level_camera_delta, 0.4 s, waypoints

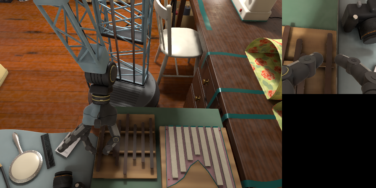R -137 650 221, -6 76 -65, -100 -8 0, 20, tips 0 -23 176, 30 125 157, 0 20 178, -30 125 157. Camera 706, 1 81 58, 100 -2 0

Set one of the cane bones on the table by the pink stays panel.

R496500484500500499501t500500500i500500500m500500500r500500500
